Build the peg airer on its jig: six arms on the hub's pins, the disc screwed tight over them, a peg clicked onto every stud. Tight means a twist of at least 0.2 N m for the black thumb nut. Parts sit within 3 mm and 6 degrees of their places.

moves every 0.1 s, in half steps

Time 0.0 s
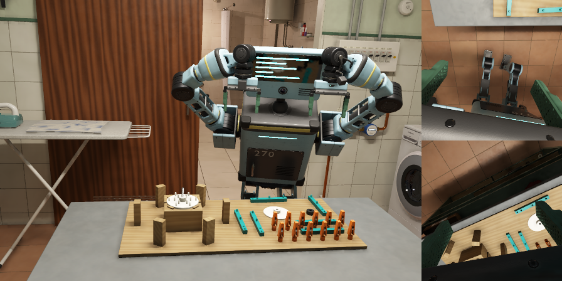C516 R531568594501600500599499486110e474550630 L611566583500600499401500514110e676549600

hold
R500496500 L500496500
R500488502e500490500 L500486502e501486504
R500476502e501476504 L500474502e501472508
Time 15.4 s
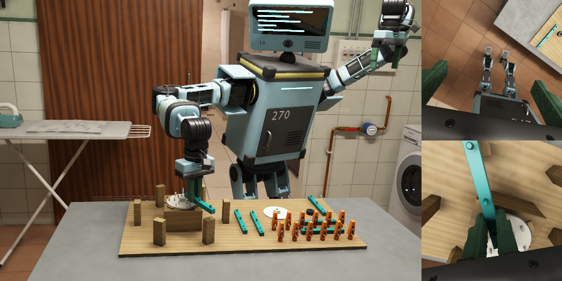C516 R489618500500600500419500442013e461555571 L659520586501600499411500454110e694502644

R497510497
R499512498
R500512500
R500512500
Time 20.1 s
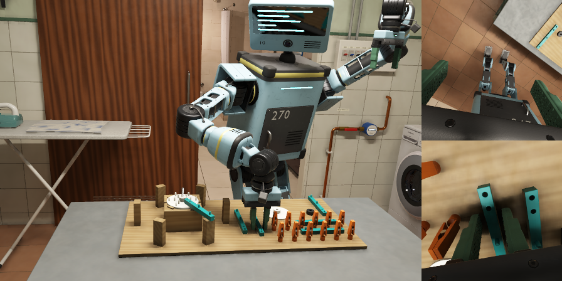C516 R540643505500600500401500490028e484569553 L659520586501600499411500454110e694502644

R500500500500500500472
hold
hold
R500500500
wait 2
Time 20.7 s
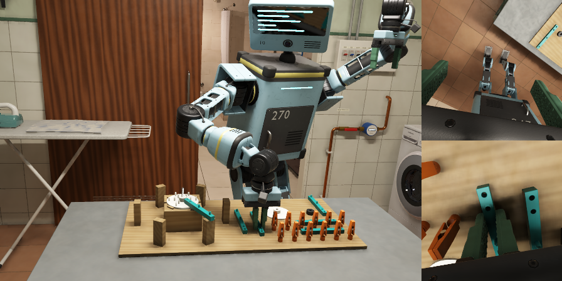C516 R540643505500600500401500490013e484569553 L659520586501600499411500454110e694502644

R498482501
R492462502
R479434506500496500500
R460418511500492500500
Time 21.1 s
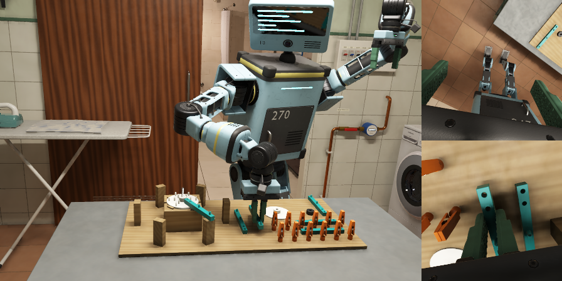C516 R538635505500600500401500489013e481566554 L659520586500600499411500454110e694502644

R438418517500486500500
R419428522502482501500
R406444526502480501500
R399460526500478500500
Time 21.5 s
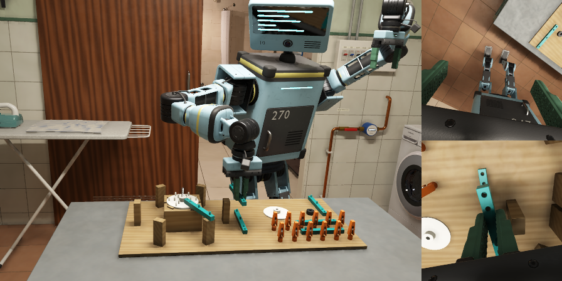C516 R522619510500600500403500477013e468558563 L659520586500600499411500454110e694502644

R396466529500478500500
R396464529500478500500
R396466529500478500500
R396468529502478501500
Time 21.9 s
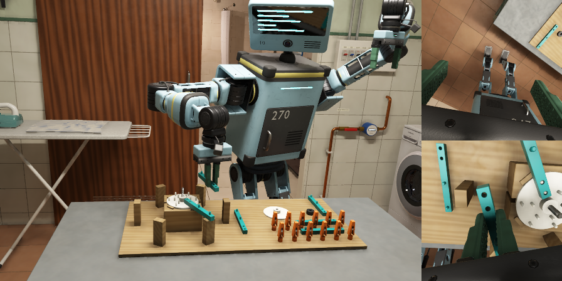C516 R499612516500600500408500461013e455552579 L659520586500600499411500454110e694502644

R397474526502478501500
R403484525500478500500e468486565
R415500523500482500500
R433514519500486500500
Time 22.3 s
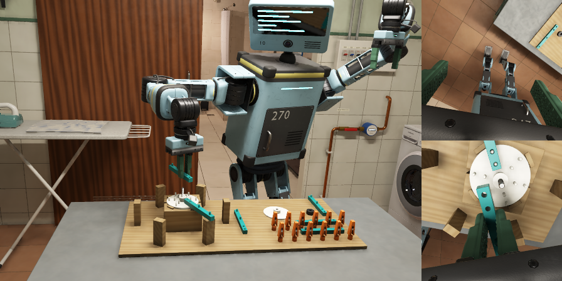C516 R479608522500600500415500447013e448548592 L659520586500600499411500454110e694503644

R454530513501490502500
R471544508501494502500
R487542504500496500500
R496530501
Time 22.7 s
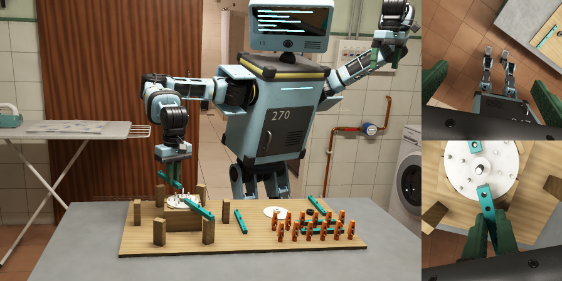C516 R471616524500600501419500442013e447547595 L659520586500600499411500454110e694502644

R500514500
hold
hold
R500506500
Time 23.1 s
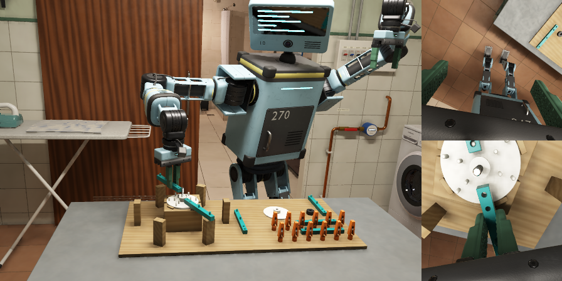C516 R471618524500600500419500442013e447547595 L659520586501600499411500454110e694502644

R500510500
R502514499
R502514499
R500514500
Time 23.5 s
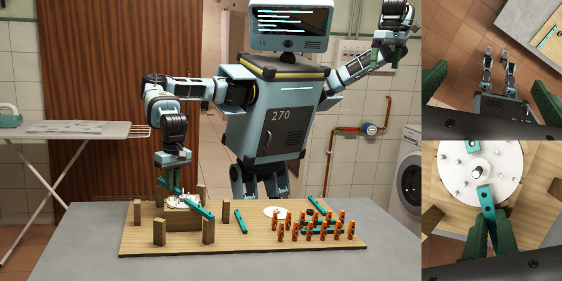C516 R471621524500600501419500442013e447547594 L659520586501600499411500454110e694502644

R500514500
R500512500
R500510500
hold
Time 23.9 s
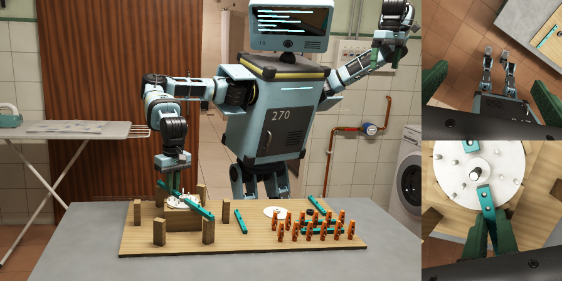C516 R471623524500600500419500442013e447548594 L659520586501600499411500454110e694502644

hold
hold
R500502500500500500515
hold
hold
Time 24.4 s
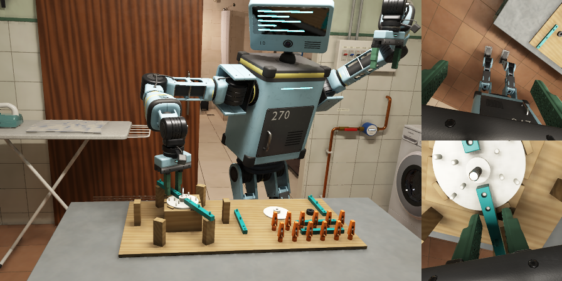C516 R471624524500600500419500442028e447548594 L659520586501600499411500454110e694502644

hold
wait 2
R502482499
R506464498500502500500
R517454495500504500500
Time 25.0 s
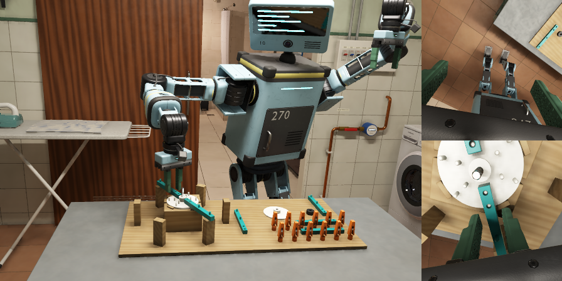C516 R472620524500600500418500442028e447547594 L659520586501600499411500454110e694502644

R530450490500508500500
R550452484500512500500
R565462480500516500500
R580476476500520500500
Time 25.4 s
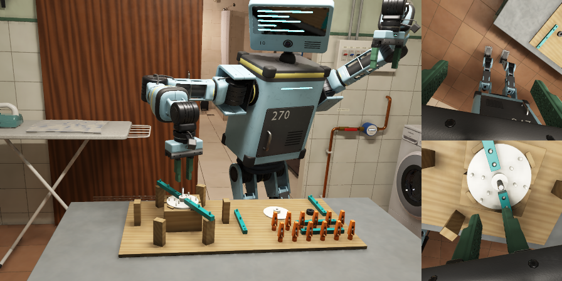C516 R482610521500600500414500450028e449548590 L659520586501600499411500454110e694502644

R593490475500524500500
R600506472502526499500
R602520470500526500500
R602534470500526500500
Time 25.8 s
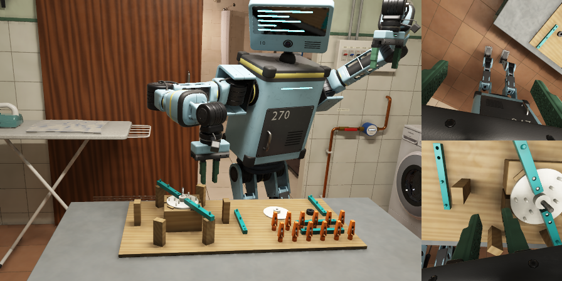C516 R506612514500600500405500469028e460555572 L659520586501600499411500454110e694502644

R600544471500526500500e554522433
R586554474500522500500
R573560478498518501500
R555568487500514500500
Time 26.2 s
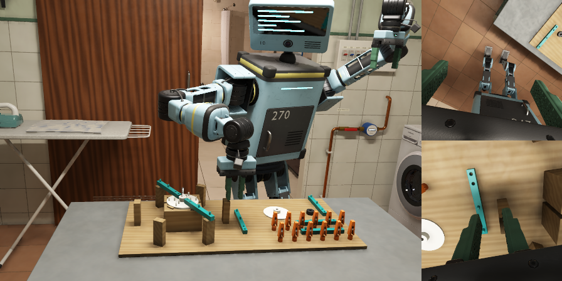C516 R522622509499600501401499483028e468558563 L659520586501600499411500454110e694502644

R540562489499510498500
R521548494499506498500
R508534498
R502516499
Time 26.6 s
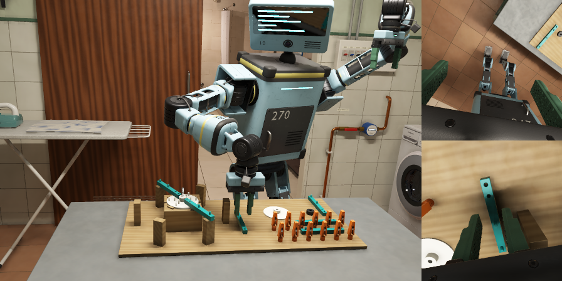C516 R528633507500600501401500488028e473563559 L659520586501600499411500454110e694502644

hold
hold
R500512500
R500526500
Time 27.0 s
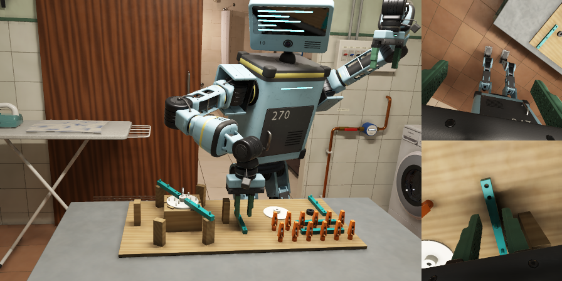C516 R528634507500600500401500488028e474563559 L659520586501600499411500454110e694502644

R500532500
R499532498500502500500
R500526500
R500520500
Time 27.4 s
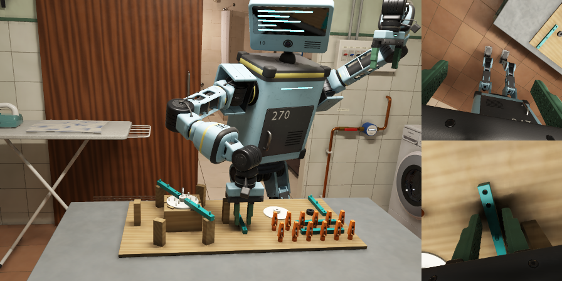C516 R528641507500600501401500489028e475566558 L659520586501600499411500454110e694502644

R500512500
R500508500
R500504500
hold
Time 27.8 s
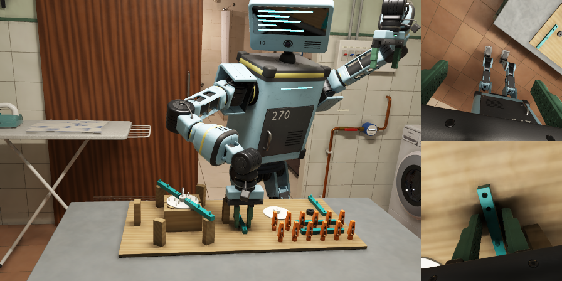C516 R528643507500600501401500489028e475566558 L659520586501600499411500454110e694502644

R500500500500500500472
hold
hold
hold
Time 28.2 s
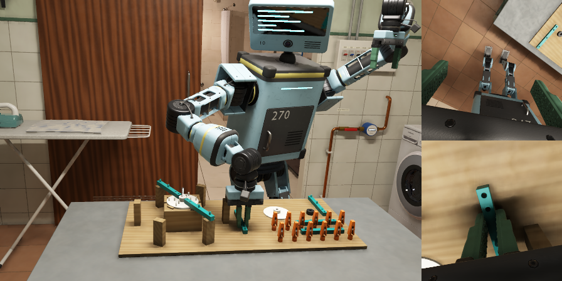C516 R528643507500600501401500489013e475566558 L659520586501600499411500454110e694502644

hold
hold
R500482500
R500462500
R498444501
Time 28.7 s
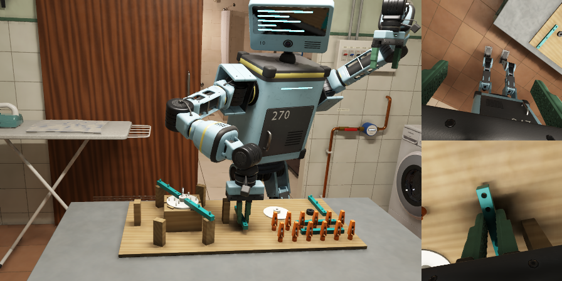C516 R528638507500600501401500489013e474565559 L659520586501600499411500454110e694502644

R496434501
R489430505500502500500
R478430510500508500500
R457438518500516500500
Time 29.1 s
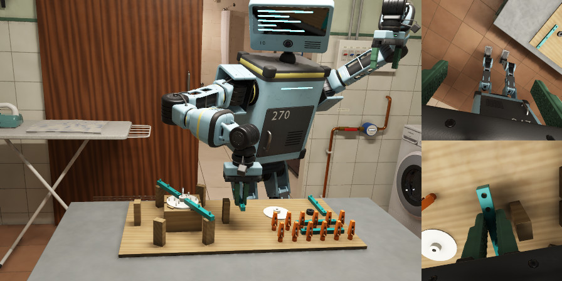C516 R524623509500600500400500493013e470560561 L659520586500600499411500454110e694502644

R438450525500524500500
R418466535502530499500
R407480540502534499500
R402492544500536500500
